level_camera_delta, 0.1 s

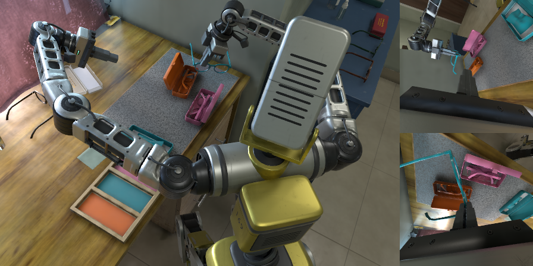R 91 784 933, -31 95 2, 12 7 -99, 3. L -196 728 851, 89 42 14, -42 91 -7, 0. Base. Camera 961, 8 78 62, 100 -10 0

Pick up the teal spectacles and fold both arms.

R484499465506468505497 L500500500 B500500500
